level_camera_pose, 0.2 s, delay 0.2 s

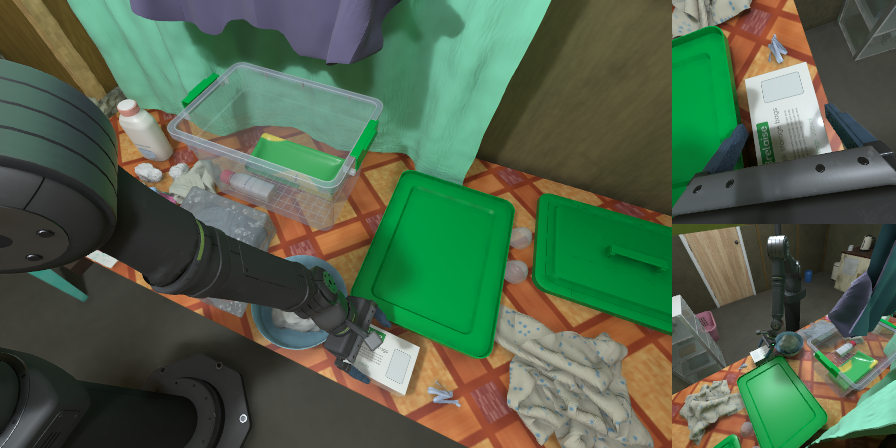R 84 685 124, 55 79 -27, -44 0 -90, 110. Camera 758, 0 85 53, 100 -1 0
R521671281555579473456500410110

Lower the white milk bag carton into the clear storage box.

R523676280555579473456500410106
